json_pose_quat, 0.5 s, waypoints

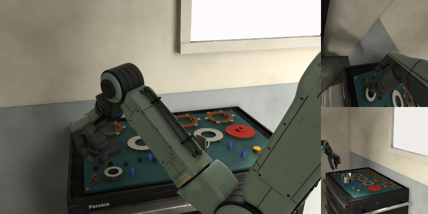R 550 269 63, 8 -13 -99, 84 54 0, 13, tips 20 33 149, 20 78 150, 8 53 90, -13 48 80. Base. Camera -142 362 476, 87 -34 -37, -37 -93 0
{"arm": {"position": [0.550, 0.269, 0.063], "rotation": [0.067, 0.480, 0.874, -0.037], "gripper": 0.013, "thumb": [0.020, 0.033, 0.149], "index": [0.020, 0.078, 0.150], "middle": [0.008, 0.053, 0.090], "ring": [-0.013, 0.048, 0.080]}, "base": [0.000, 0.000, 0.000]}

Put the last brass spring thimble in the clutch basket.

{"arm": {"position": [0.548, 0.274, 0.021], "index": [0.020, 0.079, 0.150], "middle": [0.008, 0.052, 0.089]}}
